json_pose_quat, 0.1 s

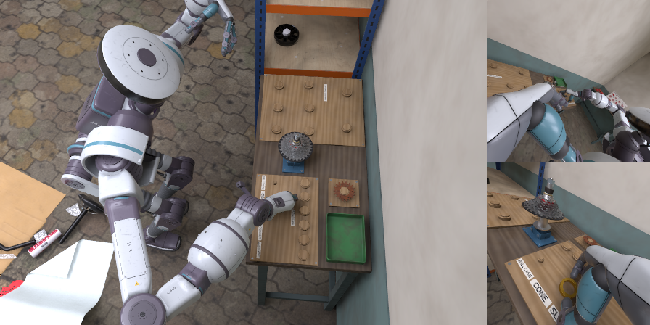R 597 -177 809, -8 14 -99, 87 49 0, 30, tips 24 23 135, 24 92 137, 9 54 93. L 295 269 1151, -40 -86 -32, -92 35 19, 119, tips 21 14 152, 30 -130 154, 6 -130 154. Base. Camera 604 -827 2341, -9 47 -88, 99 14 -2
{"right": {"position": [0.597, -0.177, 0.809], "rotation": [0.068, -0.502, -0.861, -0.039], "gripper": 0.030, "thumb": [0.024, 0.023, 0.135], "index": [0.024, 0.092, 0.137], "middle": [0.009, 0.054, 0.093]}, "left": {"position": [0.295, 0.269, 1.151], "rotation": [0.523, 0.505, -0.635, 0.262], "gripper": 0.119, "thumb": [0.021, 0.014, 0.152], "index": [0.030, -0.130, 0.154], "middle": [0.006, -0.130, 0.154]}, "base": [0.000, 0.000, 0.000]}

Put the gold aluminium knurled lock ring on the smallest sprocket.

{"right": {"position": [0.597, -0.177, 0.807], "rotation": [0.067, -0.503, -0.861, -0.041], "gripper": 0.025, "thumb": [0.024, 0.027, 0.133], "index": [0.025, 0.089, 0.135], "middle": [0.008, 0.054, 0.093]}, "left": {"position": [0.296, 0.269, 1.151], "thumb": [0.021, 0.013, 0.152]}}
